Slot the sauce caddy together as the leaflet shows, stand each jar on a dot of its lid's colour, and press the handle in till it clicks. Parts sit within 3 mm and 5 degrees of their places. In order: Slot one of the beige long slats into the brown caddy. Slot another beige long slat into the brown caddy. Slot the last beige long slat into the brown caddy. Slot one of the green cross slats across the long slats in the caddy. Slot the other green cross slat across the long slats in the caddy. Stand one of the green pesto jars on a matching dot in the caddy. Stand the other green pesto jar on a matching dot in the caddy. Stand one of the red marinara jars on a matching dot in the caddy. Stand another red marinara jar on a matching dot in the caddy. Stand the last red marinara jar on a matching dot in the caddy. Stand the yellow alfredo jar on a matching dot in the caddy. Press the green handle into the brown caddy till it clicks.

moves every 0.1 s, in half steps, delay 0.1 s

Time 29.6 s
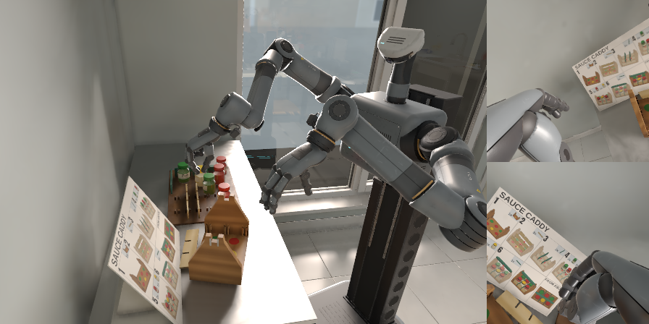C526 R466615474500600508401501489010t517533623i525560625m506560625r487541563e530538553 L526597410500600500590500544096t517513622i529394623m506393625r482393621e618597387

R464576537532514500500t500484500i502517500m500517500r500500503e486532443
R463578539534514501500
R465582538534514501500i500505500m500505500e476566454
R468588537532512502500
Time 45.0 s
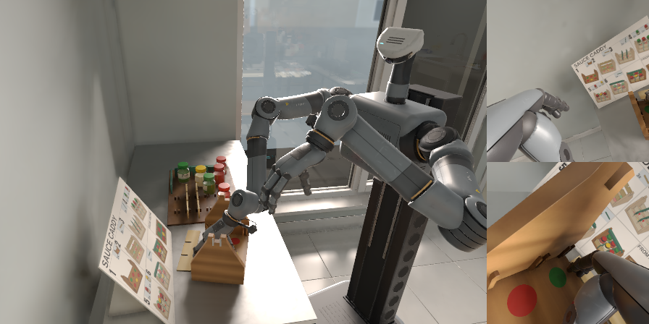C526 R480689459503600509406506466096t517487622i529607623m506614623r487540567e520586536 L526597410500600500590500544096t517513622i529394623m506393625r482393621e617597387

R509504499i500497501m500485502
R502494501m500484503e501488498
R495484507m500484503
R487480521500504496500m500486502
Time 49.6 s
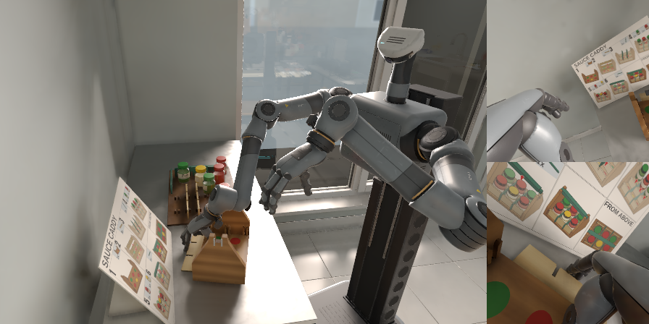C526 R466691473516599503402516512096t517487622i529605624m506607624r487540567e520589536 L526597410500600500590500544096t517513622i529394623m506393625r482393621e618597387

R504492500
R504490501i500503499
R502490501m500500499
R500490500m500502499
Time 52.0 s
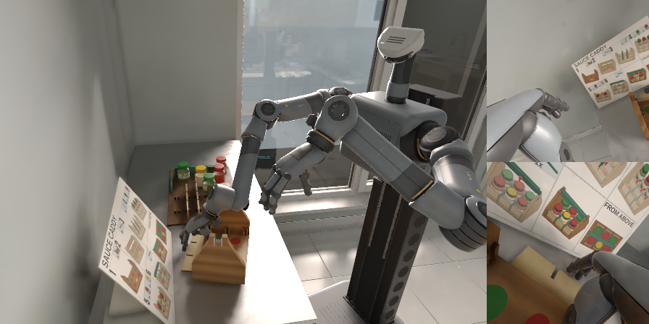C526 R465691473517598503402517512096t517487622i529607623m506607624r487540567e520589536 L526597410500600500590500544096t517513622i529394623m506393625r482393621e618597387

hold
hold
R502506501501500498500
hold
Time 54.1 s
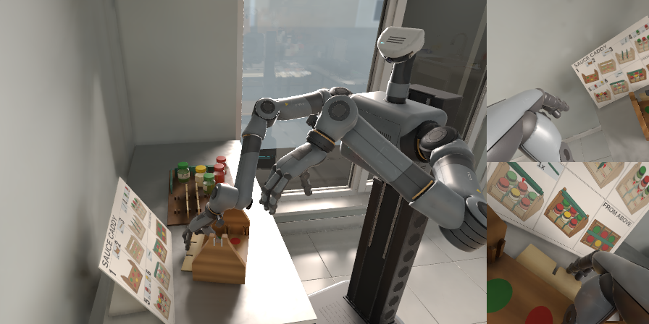C526 R468689473517598503402517512096t517487622i529605624m506606625r487540567e520587537 L526597410500600500590500544096t517513622i529394623m506393625r482393621e618597387

R504490500e499488497
R504490500m500499500
R502490501m500501500
R502490501m500502499
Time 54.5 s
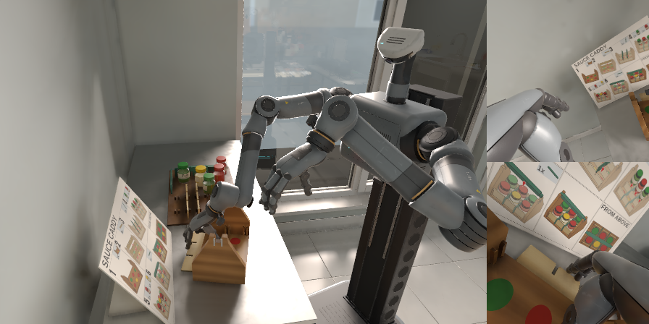C526 R468688473517598503402517512096t517487622i529605624m506605625r487540567e519585537 L526597410500600500590500544096t517513622i529394623m506393625r482393621e617597387

R504490500
R506490500m500501500
R506490500m500501500
R506490500
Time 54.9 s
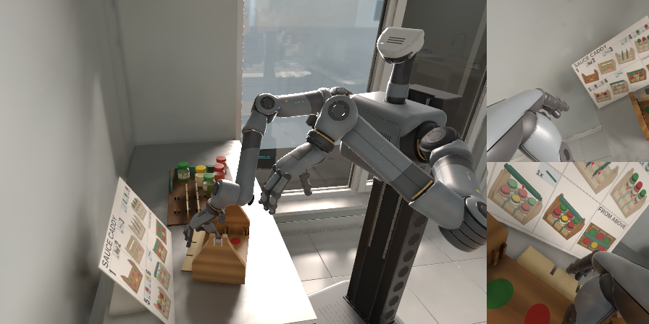C526 R469686473517598503402517512096t517487622i529605624m506606625r487540567e519583538 L526597410500600500590500544096t517513622i529394623m506393625r482393621e617597387

hold
hold
hold
Rm500499500
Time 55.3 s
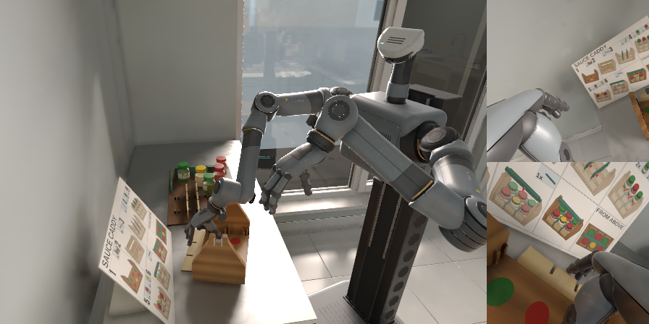C526 R470684473517598503402517512096t517487622i529605624m506607625r487540567e519582538 L526597410500600500590500544096t517513622i529394623m506393625r482393621e617597387

Rm500485500
Rm500453486
Rm500446466
Rm500460455
Rm500483466
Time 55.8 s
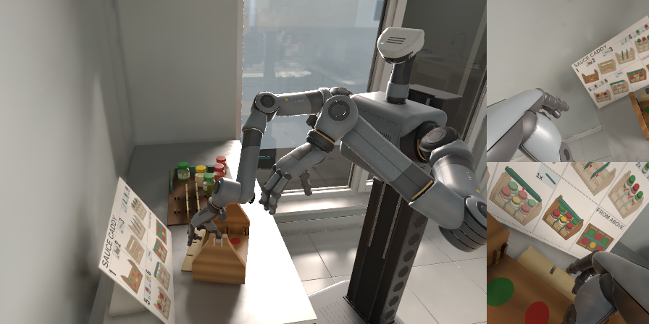C526 R470684473517598503402517512079t517487622i529605624m506561609r487540567e519582538 L526597410500600500590500544096t517513622i529394623m506393625r482393621e617597387

hold
hold
hold
R496502500t500505501i499495501
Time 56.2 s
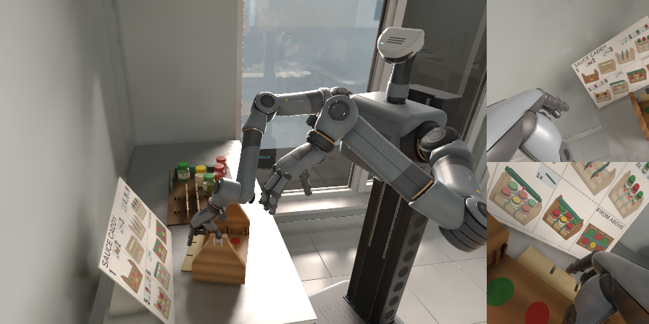C526 R470684473517598503402517512071t517487622i529605624m506544576r487540567e519582538 L526597410500600500590500544096t517513622i529394623m506393625r482393621e617597387

R491504501499500497500t500511502i499489501
R490504503500500496500t500511501i499489500
R488504502500500496500t500511499i499491499
R488504502t500511494i499491493
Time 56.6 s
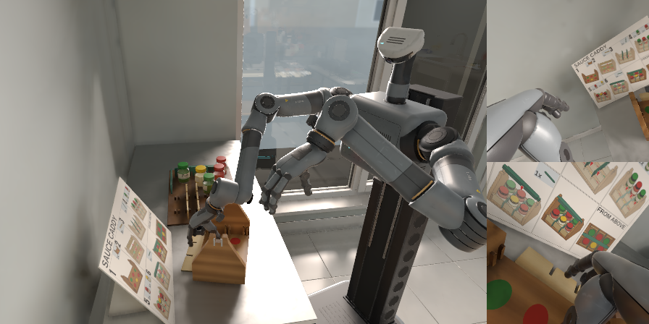C526 R468685473519598503402518512055t517497624i528594626m506544575r487540567e519584538 L526597410500600500590500544096t517513622i529394623m506393625r482393621e617597387

R488506502499498497500t500513486i499488486
R488506504500498496500t500512491i499491494m500500499r500500499
R488506504t500513498i499488498m500500497r500500497
R488504504499500497500t500500497i500499495m500500499r500500499
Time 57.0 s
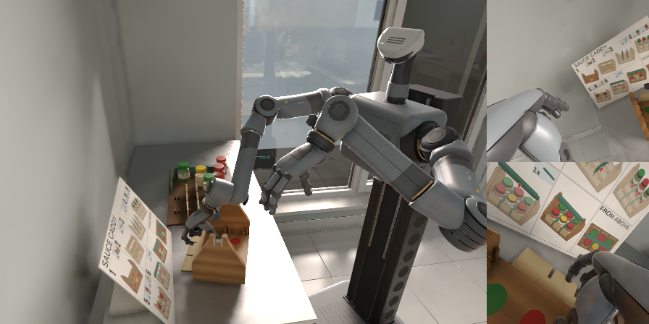C526 R466686474522598503403521511032t517513613i527580615m506544575r487540567e519586537 L526597410500600500590500544096t517513622i529394623m506393625r482393621e617597387

R488504504500500496500t500501499i500498498
R488504504500500496500t501511496i499490497m500500498r500500499
R488506502499498497500t500498497i500502497m500500501r500500501
R488506502499498497500t500503499i500497497m500500499r500500499
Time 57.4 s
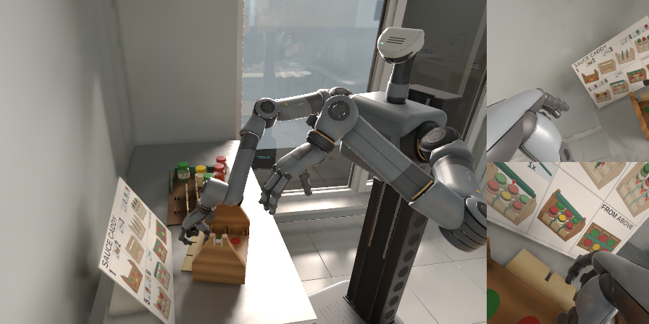C526 R463687474525597503404524511022t517519612i526573613m506544573r487540566e520588537 L526597410500600500590500544096t517513622i529394623m506393625r482393621e617597387

R488504504t500495497i501505497m500500502r500500501
R488504504500500496500t500495498i501505499r500500501
R488504504
R488504502499500497500
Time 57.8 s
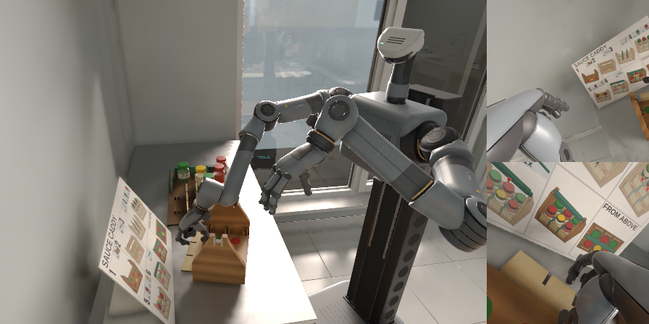C526 R461688475527596502404527510025t517518608i527575609m506544574r487540566e520590536 L526597410500600500590500544096t517513622i529394623m506393625r482393621e617597387

R488504502499498497500
R490504503
R493504501501500498500
R496502500501500498500
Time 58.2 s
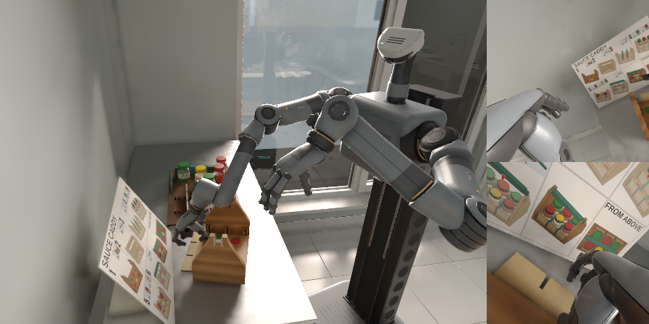C526 R458689475529596502405529509030t517515608i527578609m506544575r487540567e521593534 L526597410500600500590500544096t517513622i529394623m506393625r482393621e617597387

hold
hold
hold
R501508503499500504500
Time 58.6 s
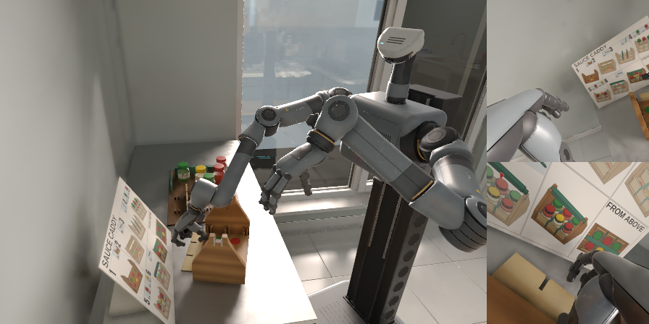C526 R458690475530595502405530509030t517515608i527578609m506544575r487540567e521594533 L526597410500600500590500544096t517513622i529394623m506393625r482393621e617597387

R503518503498500506500
R505522504498500506500
R506520502e502502501
R504516501499502502500
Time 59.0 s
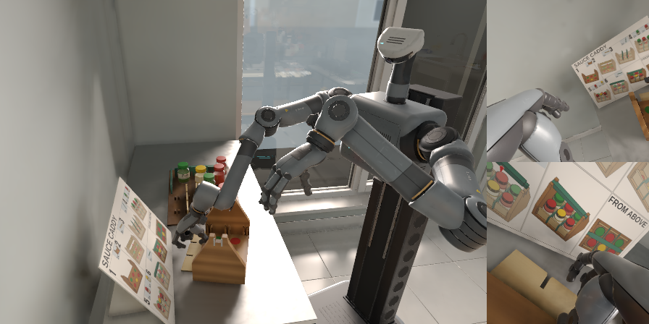C526 R458693476527596501404526509030t517515608i527578609m506544575r487540567e521595535 L526597410500600500590500544096t517513622i529394623m506393625r482393621e617597387

R503508499
R506504500499500502500
R508502501
R508500501
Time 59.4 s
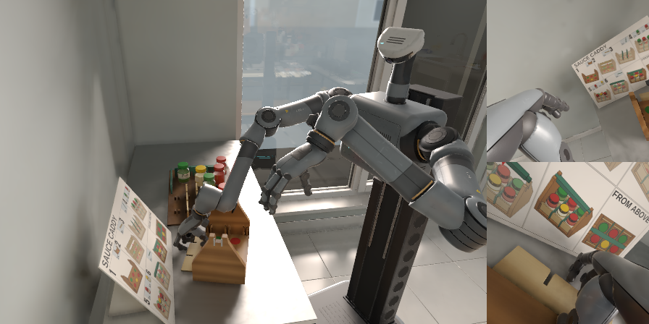C526 R459695476526597501404526509030t517515608i527578609m506544575r487540567e521595534 L526597410500600500590500544096t517513622i529394623m506393625r482393621e617597387

R509500499
hold
hold
hold
Ri500498500
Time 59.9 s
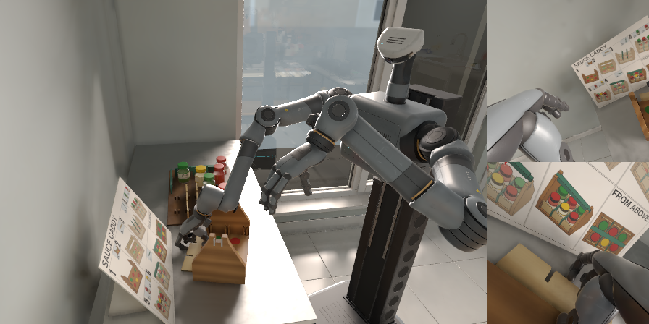C526 R460695476526597501404525509030t517515608i527579609m506544575r487540567e521594535 L526597410500600500590500544096t517513622i529394623m506393625r482393621e617597387

R503500499
R503498499
R503496499
R503494499i500497499
R503492499
R503492499
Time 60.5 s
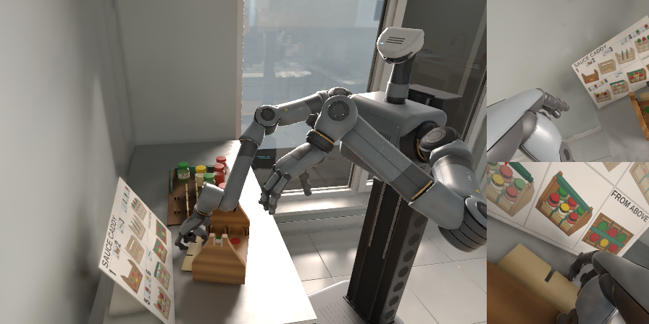C526 R461695476526597501404525509030t517515608i527580609m506544575r487540567e521594536 L525597410500600500590500544096t517513622i529394623m506393625r482393621e617597387

R504490500i500496499
R504490500
R504490500
R507490499i500495499
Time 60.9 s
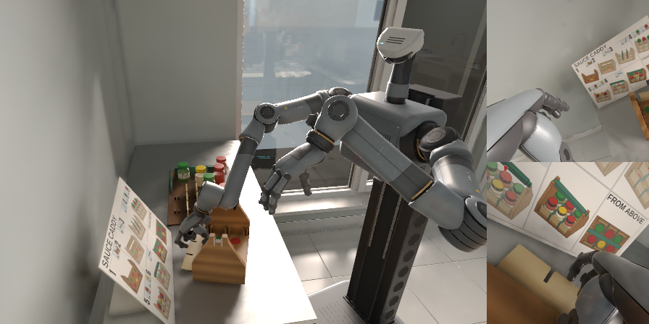C526 R461693476525597501404525510030t517515608i527579609m506544575r487540567e520592536 L526597410500600500590500544096t517513622i529394623m506393625r482393621e617597387

R507488499
R509488499
R512488498
R513488499i500495500
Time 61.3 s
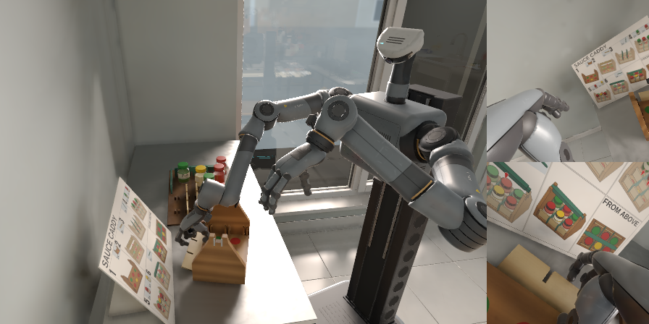C526 R461690476525597500404525510030t517515608i527579608m506544575r487540567e520590538 L525597410500600500590500544096t517513622i529394623m506393625r482393621e617597387

R513490499
hold
R507502499
hold
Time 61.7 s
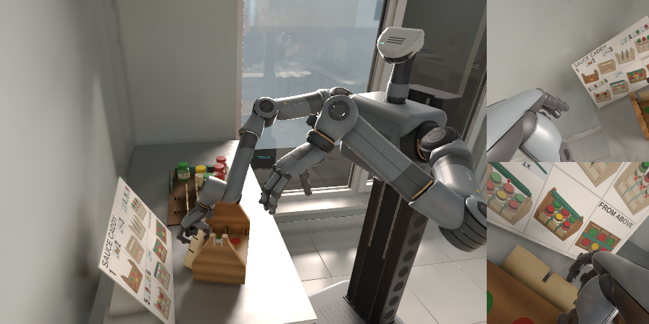C526 R462688476525597500404525510029t517515608i527577609m506544575r487540567e519588539 L526597410500600500590500544096t517513622i529394623m506393625r482393621e617597387

hold
R509500499
R512498498i500497501
R513496499
R515494500
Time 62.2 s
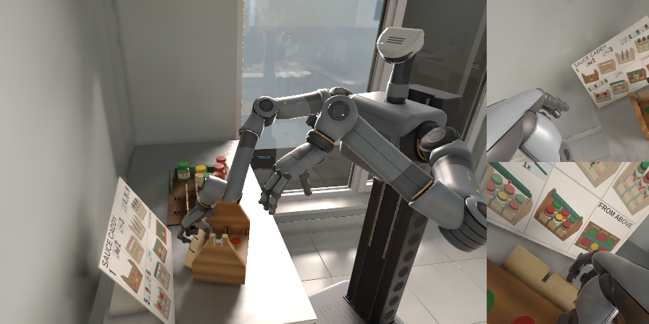C526 R463687476525597500404525510029t517515608i527577609m506544575r487540567e519587540 L526597410500600500590500544096t517513622i529394623m506393625r482393621e617597387

R518494499e499486504
R518496499i500499500e499486502
R518498499e500486500
R518498499i500501501e499490502
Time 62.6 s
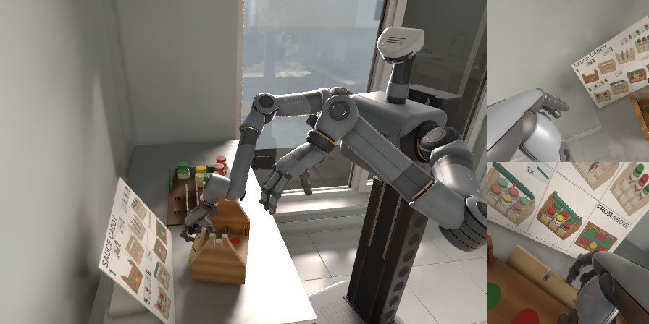C526 R466685476525597500404525509028t517515608i527575609m506544575r487540567e519584541 L526597410500600500590500544096t517513622i529394623m506393625r482393621e617597387

R517498500i500502501
R517500500i500503501
R513502501i500503501
R511502500501500498500i500503501
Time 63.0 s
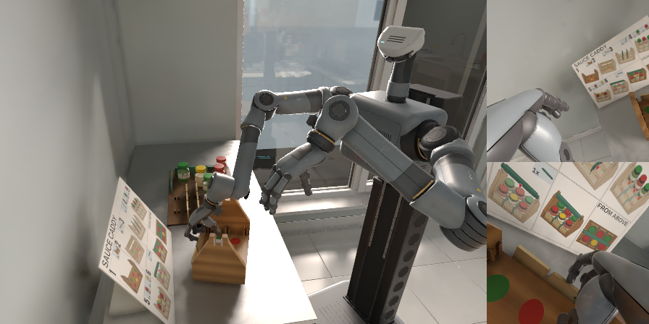C526 R469684475525597500404525509028t517515608i527575609m506544575r487540567e518582541 L526597410500600500590500544096t517513622i529394623m506393625r482393621e618596387

R508502501i500503501
Ri500503501
R502504501i500503501
hold
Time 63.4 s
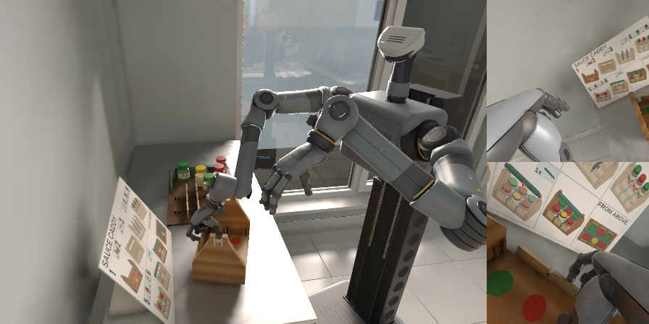C526 R471684475526597500404525509029t517515608i527577609m506544575r487540567e518581542 L526597410500600500590500544096t517513622i529394623m506393625r482393621e618596387

hold
R504504501
R504502501
R504500501
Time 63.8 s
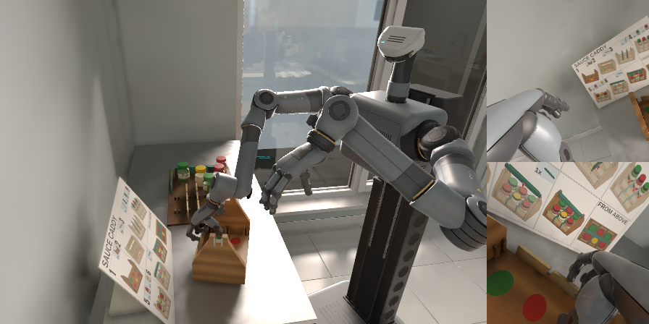C526 R471683475526597500404525509030t517515608i527578609m506544575r487540567e518581542 L526597410500600500590500544096t517513622i529394623m506393625r482393621e618596387

R502496501
R499486502
R496476500
R491468501i500499500
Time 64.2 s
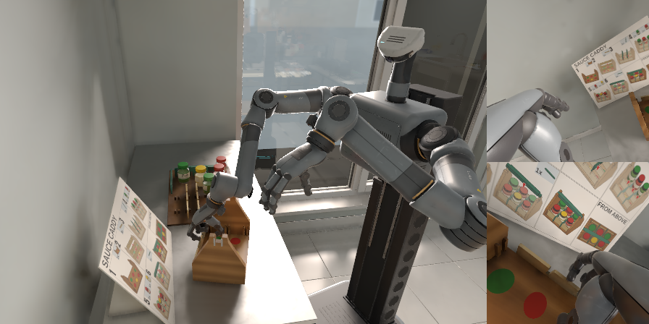C526 R472682475526597501404526509030t517515608i527580610m506544575r487540567e518580543 L526597410500600500590500544096t517513622i529394623m506393625r482393621e618596387

R487468499
R486474498i500499499
R486482498i500499499
R492490499
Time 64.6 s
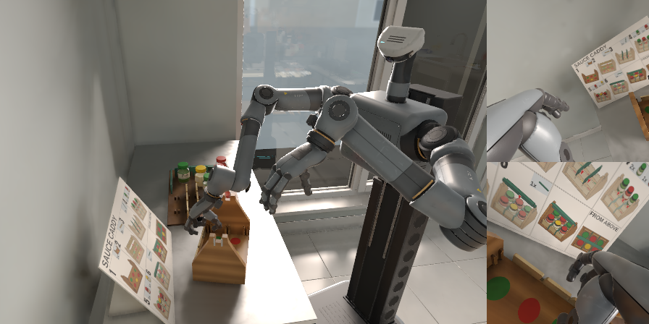C526 R469676475526597501404526509030t517515608i527579609m506544575r487540567e518577544 L526597410500600500590500544096t517513622i529394623m506393625r482393621e618596387

hold
hold
hold
Rt500499501i500501502m500500501
Rt500496507i500507509m500501511
